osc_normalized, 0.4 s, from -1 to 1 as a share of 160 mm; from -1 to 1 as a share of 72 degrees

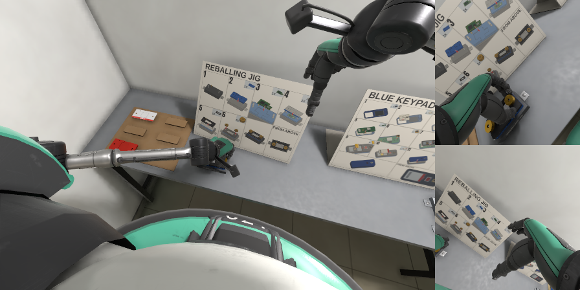R 419 -100 391, 0 0 -100, 100 0 0, 96, tips 15 -12 123, 21 106 124, 4 106 125, -13 107 122, -28 104 102. L 378 76 55, 0 1 -100, -94 35 0, 33, tips 15 -23 124, 24 -70 125, 7 -71 125, -10 -40 66, -22 -40 59. Base. Camera 67 18 665, 51 13 -85, 25 -97 0

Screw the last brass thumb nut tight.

[0.000, 0.000, 0.000, 0.000, 0.000, 0.000, -1.00, 0.000, 0.000, 0.000, 0.000, 0.000, 0.000, 0.000, 0.000, 0.000, 0.000, 0.000, 0.000, 0.000, 0.000, 0.000, 0.007, -0.009, 0.004, -0.010, -0.010, 0.655, 0.32, 0.000, 0.000, 0.000, 0.000, 0.000, 0.000, 0.000, 0.000, 0.000, 0.000, 0.000, 0.000, 0.000, 0.000, 0.000, 0.000, 0.000, 0.000]
